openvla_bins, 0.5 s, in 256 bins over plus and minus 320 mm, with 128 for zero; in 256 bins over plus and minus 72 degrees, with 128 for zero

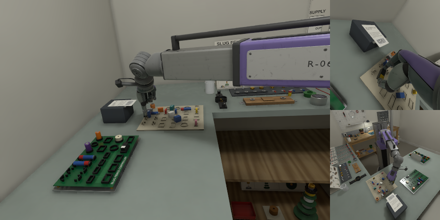R -82 3 815, 10 92 38, -14 -37 92, 10, tips 15 25 122, 16 69 123, 7 32 72, -8 28 65, -17 31 57. Base. Camera 376, -10 -92 -38

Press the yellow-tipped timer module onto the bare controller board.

112 151 88 131 151 137 0 128 128 128 128 128 128 128 128 128 128 128 128 128 128 128 128 128 128
